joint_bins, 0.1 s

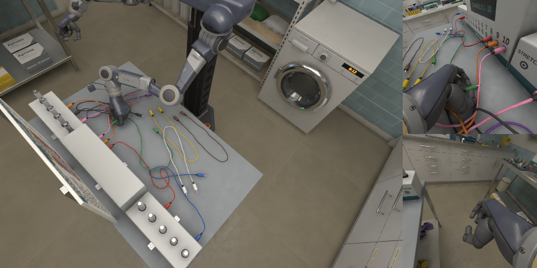R joints 100 57 -76 114 55 -71 47, 440 -400 130, 24 35 -91, 82 -57 0, 10, tips 17 29 106, 18 65 108, 6 44 74, -10 40 66, -22 39 60. L joints -4 56 -73 64 14 -112 156, 546 48 -2, 42 1 -91, 1 -100 0, 2, tips 19 -34 106, 19 -57 108, 7 -45 63, -10 -43 56, -22 -42 51. Torso joints 580. Base. Camera 739 669 982, -40 -26 -88, -68 72 10

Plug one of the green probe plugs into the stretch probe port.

128 128 128 128 128 128 128 27 128 128 128 128 128 128 128 128 128 128 128 128 128 128 128 128 128 128 128 128 128 128 17 128 129 128 128 127 128 128 128 128 128 128 128 128 128 128 128 128 128 128
